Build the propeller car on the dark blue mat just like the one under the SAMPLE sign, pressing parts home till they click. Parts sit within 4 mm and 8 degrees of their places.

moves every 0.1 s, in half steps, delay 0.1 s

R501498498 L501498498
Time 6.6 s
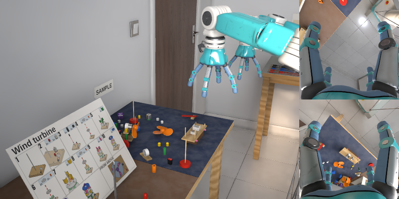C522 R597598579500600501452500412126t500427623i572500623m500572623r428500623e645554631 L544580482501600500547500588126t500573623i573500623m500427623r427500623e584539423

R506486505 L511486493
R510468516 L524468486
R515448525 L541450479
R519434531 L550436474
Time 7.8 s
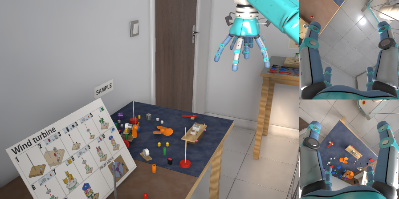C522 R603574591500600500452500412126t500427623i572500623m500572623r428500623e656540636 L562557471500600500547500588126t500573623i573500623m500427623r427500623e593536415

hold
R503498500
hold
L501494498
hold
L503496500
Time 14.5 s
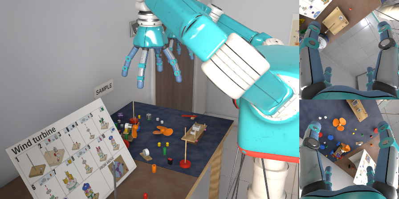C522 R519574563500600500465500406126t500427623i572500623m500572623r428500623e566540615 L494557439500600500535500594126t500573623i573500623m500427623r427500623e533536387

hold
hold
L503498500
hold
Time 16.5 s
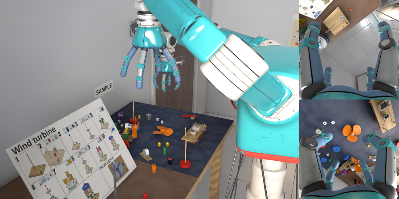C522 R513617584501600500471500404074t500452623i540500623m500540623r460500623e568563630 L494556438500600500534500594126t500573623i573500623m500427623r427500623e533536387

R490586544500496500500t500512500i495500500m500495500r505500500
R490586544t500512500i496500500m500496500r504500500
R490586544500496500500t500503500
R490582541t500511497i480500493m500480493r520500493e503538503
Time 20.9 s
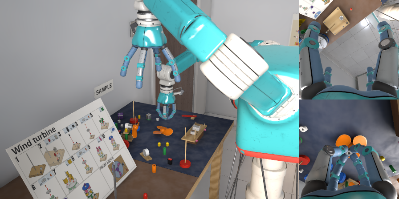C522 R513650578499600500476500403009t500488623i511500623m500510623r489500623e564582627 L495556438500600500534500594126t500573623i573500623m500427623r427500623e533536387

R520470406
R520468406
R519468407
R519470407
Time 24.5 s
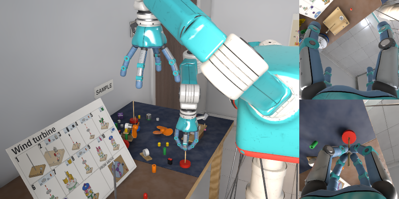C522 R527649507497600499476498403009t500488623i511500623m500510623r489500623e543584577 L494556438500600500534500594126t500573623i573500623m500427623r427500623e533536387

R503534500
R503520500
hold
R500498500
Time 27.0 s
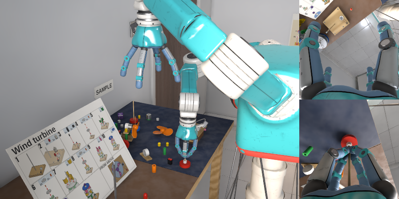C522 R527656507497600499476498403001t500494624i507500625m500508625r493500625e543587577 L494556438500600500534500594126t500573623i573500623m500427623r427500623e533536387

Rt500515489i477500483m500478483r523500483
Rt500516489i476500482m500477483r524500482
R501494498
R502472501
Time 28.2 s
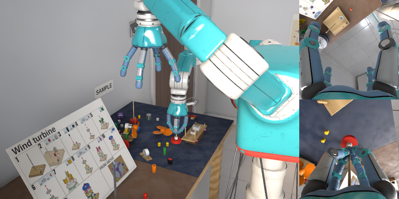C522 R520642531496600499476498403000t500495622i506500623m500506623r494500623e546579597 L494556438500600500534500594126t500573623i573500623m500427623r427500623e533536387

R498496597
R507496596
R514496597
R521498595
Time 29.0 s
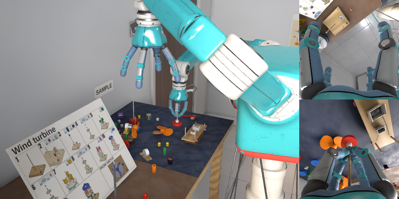C522 R526644571497600499476498403000t500495622i506500623m500506623r494500623e566577629 L494556438500600500534500594126t500573623i573500623m500427623r427500623e533536387

R521530541
R512518520e517500514
hold
hold
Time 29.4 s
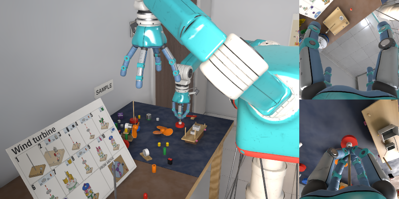C522 R529650579497600499476498403000t500495622i506500623m500506623r494500623e573579635 L495556438500600500534500594126t500573623i573500623m500427623r427500623e533536387

hold
hold
hold
hold
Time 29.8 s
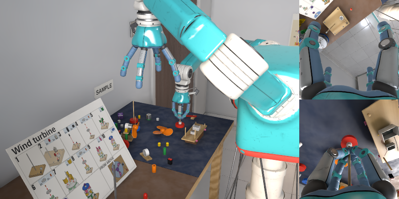C522 R529650579497600499476498403000t500495622i506500623m500506623r494500623e573578635 L494556438500600500534500594126t500573623i573500623m500427623r427500623e533536387

R500496497
hold
hold
hold
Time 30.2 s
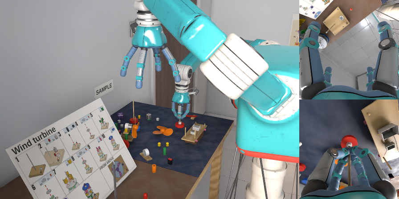C522 R529650578497600499476498403000t500495622i506500623m500506623r494500623e573578635 L494556438500600500534500594126t500573623i573500623m500427623r427500623e533536387

R503516503500500497500
R503532503
R502532501500500497500
R500522500
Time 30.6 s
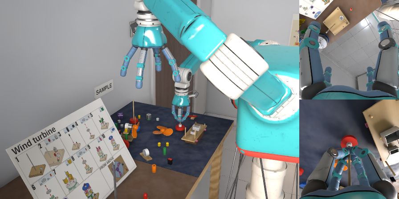C522 R529655579499600499476498403000t500495622i506500623m500506623r494500623e573581634 L494556438500600500534500594126t500573623i573500623m500427623r427500623e533536387

hold
hold
R502498501
hold
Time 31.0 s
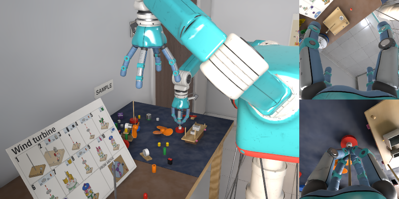C522 R529657579499600499476498403000t500495622i506500623m500506623r494500623e572582634 L494556438500600500534500594126t500573623i573500623m500427623r427500623e533536387

hold
hold
hold
R503500500
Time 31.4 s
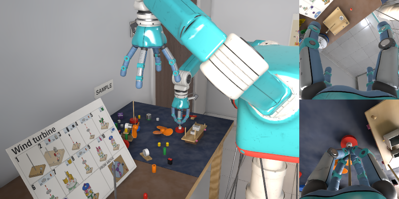C522 R529657579499600499476498403000t500495622i506500623m500506623r494500623e572582634 L494556438500600500534500594126t500573623i573500623m500427623r427500623e533536387

hold
hold
Rt500511493i482500488m500483489r518500488 L515516507t500496500i496500500m500504500r504500500
Rt500504498i493500497m500494497r507500497 L530534517t500488500i488500500m500512500r512500500
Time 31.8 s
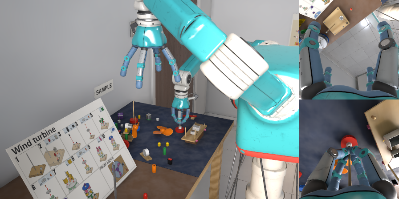C522 R529657579499600499476498403000t500495622i506500623m500506623r494500623e572582634 L495557438500600500534500594126t500573623i573500623m500427623r427500623e533536387

Rt500499500i501500500m500501500r499500500 L543550523t500488500i488500500m500512500r512500500
Rt500498500i502500500m500502500r498500500 L550560528t500490500i489500500m500511500r511500500
R502498501t500497499i503500499m500503499r497500499 L554566529t500494500i489500500m500511500r511500500
R502494501t500496499i504500499m500504499r496500499 L554566529t500495500i489500500m500511500r511500500
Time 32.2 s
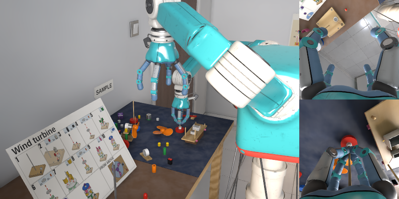C522 R529657579499600499476498403003t500493623i508500624m500509623r492500624e572582634 L504569444500600500534500594104t500559623i559500623m500441623r441500623e535539384

R501476498t500490500i511500499m500510500r489500499 L554564529t500495500i489500500m500511500r511500500
R501456498t500491501i510500500m500508501r491500500 L550560528t500494500i489500500m500511500r511500500
R501444498i507500501m500506501 L542550521t500493500i489500500m500511500r511500500
R500438500 L533536517t500492500i488500500m500512500r512500500
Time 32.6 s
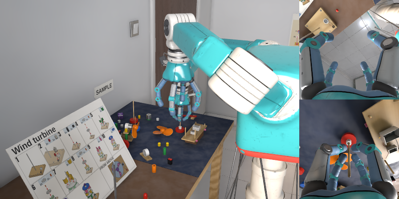C522 R529651579499600499476498403020t500483623i516500622m500516623r484500623e573580635 L515583450500600500534500594084t500552624i545500624m500455624r455500624e536541382

R500438500 L518518510t500491500i488500500m500512500r512500500
R501438498 Lt500491500i489500500m500511500r511500500
R504438495 Lt500489500i494500500m500506500r506500500
R507440485 Lt500488500i495500500m500505500r505500500
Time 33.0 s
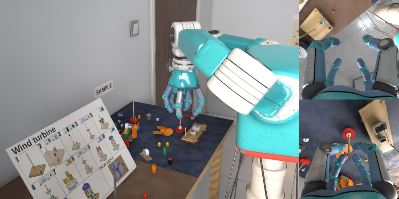C522 R529638579499600499476498403022t500482623i518500623m500518623r482500623e574573635 L518587451500600500534500594060t500541624i532500624m500468624r468500624e536541382

R517456457501500498500 Lt500495499i491500498m500509498r509500498
R526476433e464480468 L501498498t500481493i471500487m500529487r529500487
R531486422e456488462 Lt500494499i494500498m500506498r506500498e504496498
R529488423501500498500 Lt500499501i508500502m500492502r492500502
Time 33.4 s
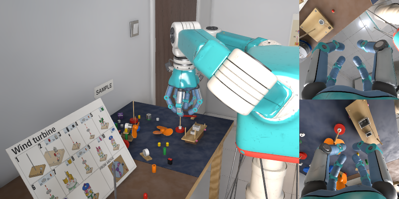C522 R533630569499600499476499403022t500482623i518500623m500518623r482500623e570568632 L518587451500600500534500594027t500525620i515500618m500485618r485500618e536542382

R524490437 Lt500506503
R520496454
R510496475
hold
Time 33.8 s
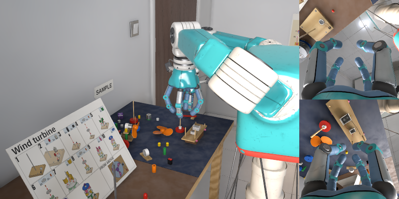C522 R538629556500600500476500403022t500482623i518500623m500518623r482500623e562567624 L518587451500600500534500594044t500529623i528500623m500472623r472500623e536541382

hold
hold
R501498498
B500500495
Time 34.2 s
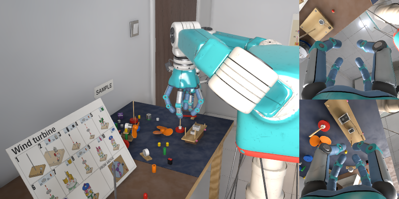C522 R538629556500600500476500403022t500482623i518500623m500518623r482500623e562567624 L518587451500600500534500594045t500529623i529500623m500471623r471500623e536541382

B500500486
B500500473
B500499462
R503498503 L502498501 B499498454
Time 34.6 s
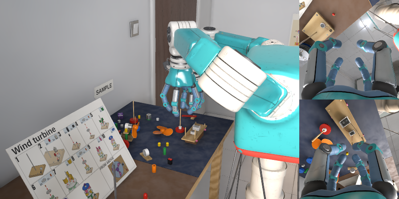C522 R540629559500600500471500404022t500482623i518500623m500518623r482500623e566567625 L515587455500600500539500592045t500529623i529500623m500471623r471500623e532541384

B499497447
L499498502 B500496439
B500494432
B499493427
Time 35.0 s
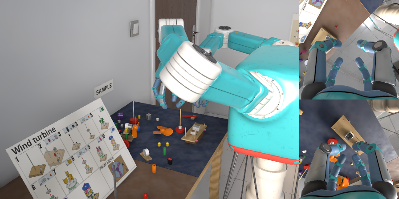C522 R550629568500600500456500410022t500482623i518500623m500518623r482500623e584567629 L508587470500600500553500585045t500529623i529500623m500471623r471500623e514541395

B499490423
B500488421
R502498501 L500498503 B500486420
B500484421
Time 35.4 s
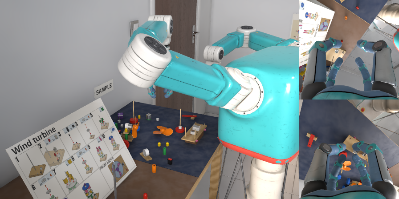C522 R565629577500600500437500422022t500482623i518500623m500518623r482500623e611567629 L502587491500600500571500571045t500529623i529500623m500471623r471500623e492541417

B500482422
B501479425
B502477427
R500498503 L502498501 B504475433
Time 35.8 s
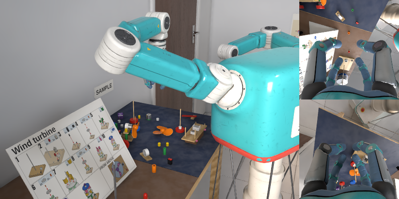C522 R582629583500600500421500438022t500482623i518500623m500518623r482500623e638567623 L501587513500600500585500553045t500529623i529500623m500471623r471500623e474541443

B504474444
B503472460
B503470470
L501496493 B502469470
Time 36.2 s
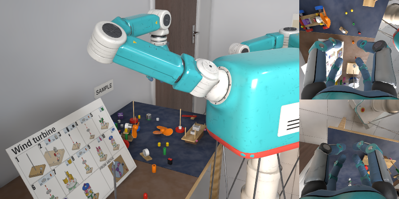C522 R593629587500600500412500452022t500482623i518500623m500518623r482500623e658567615 L503587531500600500592500539045t500529623i529500623m500471623r471500623e464541468

B502468481
R498498499 B501467487
hold
hold
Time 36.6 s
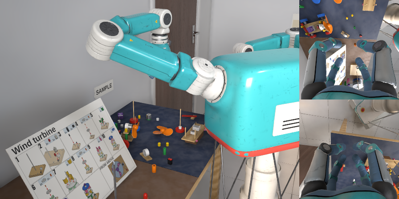C522 R597629587500600500410500456022t500482623i518500623m500518623r482500623e665567612 L504587536500600500594500534045t500529623i529500623m500471623r471500623e462541478

hold
hold
hold
hold
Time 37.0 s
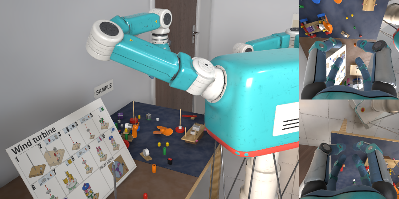C522 R597629587500600500410500457022t500482623i518500623m500518623r482500623e664567612 L504587536500600500594500534045t500529623i529500623m500471623r471500623e462541478

L482512509500498500500 B500500500
L463530524
L448546535500496500500
L440554541500494500500
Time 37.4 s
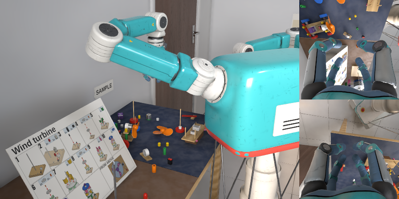C522 R597629587500600500410500457022t500482623i518500623m500518623r482500623e665567612 L499591539500600500594500535045t500529623i529500623m500471623r471500623e461542478

L441556547502494501500
L443558551502496501500
L444558552502496501500
L444558552500494500500
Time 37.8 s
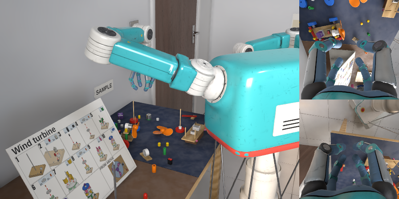C522 R597629587500600500410500456022t500482623i518500623m500518623r482500623e664567612 L486604550500600500592500539045t500529623i529500623m500471623r471500623e459545482

L446558554500494500500e496508546
L447556558502494501500e499506551
L451556560
L454556563502494501500
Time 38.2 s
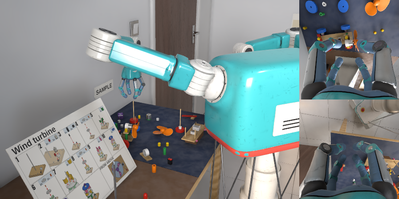C522 R597629587500600500410500456022t500482623i518500623m500518623r482500623e664567612 L474617562500600500590500543045t500529623i529500623m500471623r471500623e458547492

L458554567502494501500
L461552569502494501500
L464552572500494500500
L466552573500494500500
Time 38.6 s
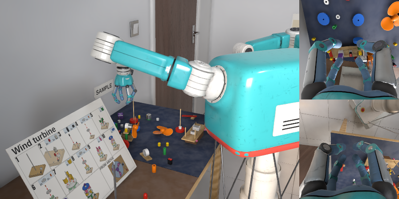C522 R597629587500600500410500456022t500482623i518500623m500518623r482500623e664567612 L465630577500600500588500547045t500529623i529500623m500471623r471500623e459552507

L467552571502496501500
L469554573502496501500
L474558569502494501500
L478558565502494501500
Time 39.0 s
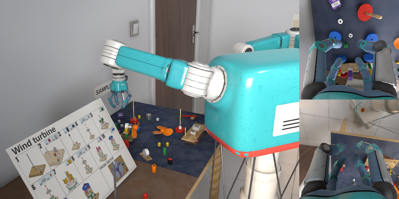C522 R597629587500600500410500456022t500482623i518500623m500518623r482500623e664567612 L458642593500600499587500550045t500529623i529500623m500471623r471500623e463562523

L484550554502496501500
L490536538502496501500
L495518519
hold
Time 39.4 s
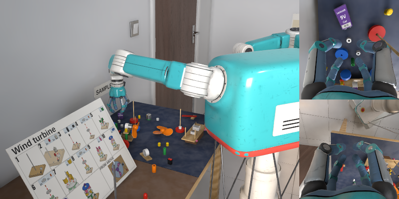C522 R597629587500600500410500457022t500482623i518500623m500518623r482500623e664567612 L455653604500600499585500553045t500529623i529500623m500471623r471500623e471574537

hold
hold
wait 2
L500496497
hold
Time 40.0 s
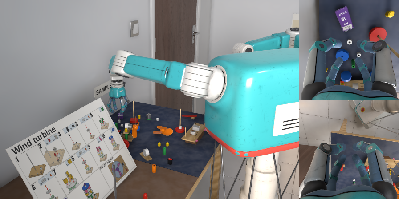C522 R597629587500600500410500456022t500482623i518500623m500518623r482500623e664567612 L455653604500600500585500553045t500529623i529500623m500471623r471500623e472575538

hold
hold
L501518496t500495500i496500500m500504500r504500500
L502538494
L502546494t500495500i496500500m500504500r504500500
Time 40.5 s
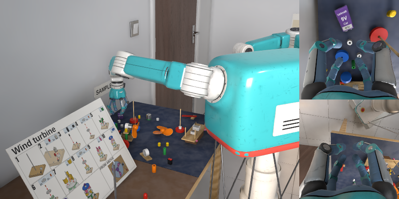C522 R597629587500600500410500456022t500482623i518500623m500518623r482500623e664567612 L455656603500600500585500553041t500527623i527500623m500473623r473500623e471576537

L500542497501500498500t500495500i496500500m500504500r504500500
L501538498t500495500i496500500m500504500r504500500
L501532498t500495500i496500500m500504500r504500500
L501516498t500495500i496500500m500504500r504500500
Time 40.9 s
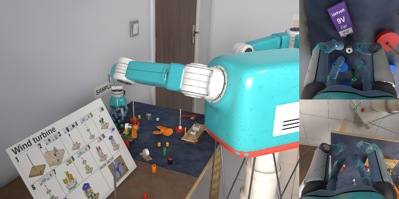C522 R597629587500600500410500456022t500482623i518500623m500518623r482500623e664567612 L455665603501600500585499553030t500521623i523500623m500477623r477500623e473583539

Lt500495500i496500500m500504500r504500500
Lt500495500i496500500m500504500r504500500
Lt500495500i496500500m500504500r504500500
Lt500495500i496500500m500504500r504500500
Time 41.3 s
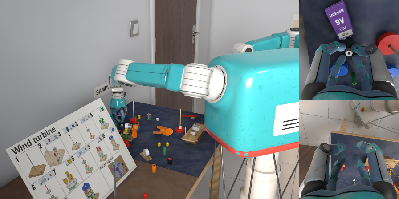C522 R597629587500600500410500456022t500482623i518500623m500518623r482500623e664567612 L455667603501600500585499553020t500515623i518500623m500482623r482500623e473584539

Lt500495500i496500500m500504500r504500500
L500498500500502500500t500495500i495500500m500505500r505500500
Lt500495500i495500500m500505500r505500500
L501498498t500500499i495500500m500500499r505500500
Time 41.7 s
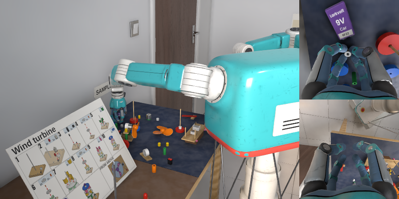C522 R597629587500600500410500456022t500482623i518500623m500518623r482500623e664567612 L455667603501600500585499552011t500510624i514500623m500485624r486500623e474584539

Lt500501499i500500499m500500499r505500500
Lt500499499i498500499m500502499r502500500
L501494498t500494498i493500497m500508497r505500497
L501476498t500490496i488500494m500513494r510500494
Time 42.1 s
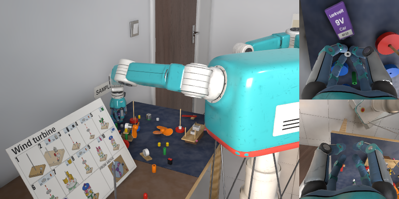C522 R597629587500600500410500456022t500482623i518500623m500518623r482500623e664567612 L455667603501600500585499552012t500510623i513500623m500485623r489500624e474584539

L501454498t500492496i489500495m500512495r509500494
L503436497502498501500e486452491
L507428498r508500496
L511418499t500494497
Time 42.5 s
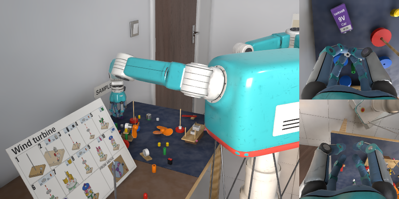C522 R597629587500600500410500456022t500482623i518500623m500518623r482500623e664567612 L455657603500600501585500553009t500508623i512500623m500485624r490500622e472578537

L517412498498500499500m500513494
L524410499
L534418499
L551440501
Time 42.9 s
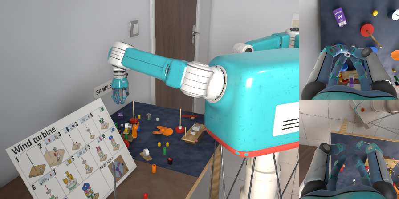C522 R597629587500600500410500456022t500482623i518500623m500518623r482500623e664567612 L460639603500600500585500553009t500508623i512500623m500485624r490500623e470567534

L567464500
L563474502
L546474501
L524482499
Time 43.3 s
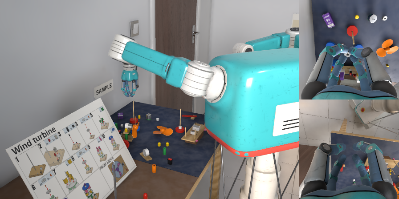C522 R597629587500600500410500456022t500482623i518500623m500518623r482500623e664567612 L472631604500600500585500553009t500508623i512500623m500485624r490500623e470560533

hold
hold
Li490499495r507499496
hold
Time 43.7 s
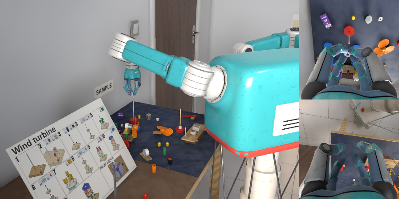C522 R597629587500600500410500456022t500482623i518500623m500518623r482500623e664567612 L474630604500600500585500553009t500508623i512500623m500485624r490500623e471558533

hold
L504516501497500500500i490499495m499513493r507499496
L506534502495500503500i490499495m499513493r507499496
L506534502i490499496m499513494r507499497
L503524500499500502500t500493496i490499495m499513494r507499497
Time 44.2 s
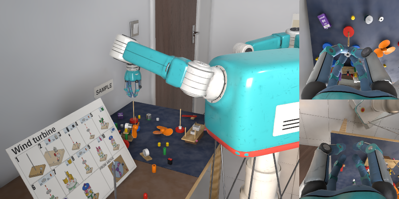C522 R597629587500600500410500456022t500482623i518500623m500518623r482500623e664567612 L474634604500600498585502553009t500508623i512500623m500486623r490500622e472560536

L501520498i490499495m499513494r507499497
L501520498i491499495m499513494r507499497
L501526498i491499495m499513493r507498496e503508505
L501532498i491498495m499513493r507498496
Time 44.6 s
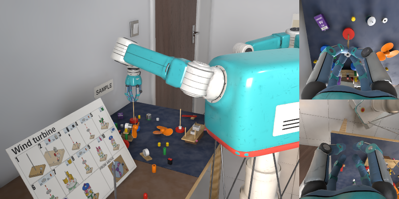C522 R597629587500600500410500456022t500482623i518500623m500518623r482500623e664567612 L475639605499600497585502553009t500508623i511500623m500485624r489500623e472563537

L501536498i491498495m498514493r507498496
L500538497i491498496m498513494r507498497
L498538499i491498496m498513494r507498497
L500538500i491498495m498513493r507498497
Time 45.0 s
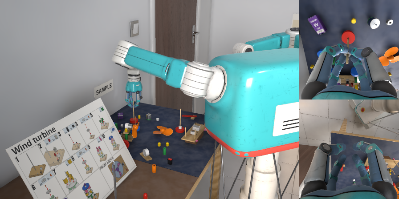C522 R597629587500600500410500456022t500482623i518500623m500518623r482500623e664567612 L475648604499600497585502553009t500508623i512500623m500486623r490500623e473567538

L501536498i491498495m498514493r507498497
L500532497i491498495m498514493r507498497
L500518500i491498495m498514493r507498496
Li491498496m498514493r507498496
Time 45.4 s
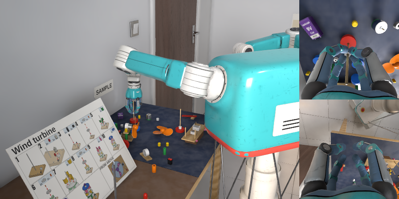C522 R597629587500600500410500456022t500482623i518500623m500518623r482500623e664567612 L475656604499600497585502553009t500508623i512500623m500486623r489500623e474572540

L501498498i491498496m498514493r507498496
Li491498496m498513493r507499497
Li491498496m498514493r507499497
Li491498496m498514493r507499497
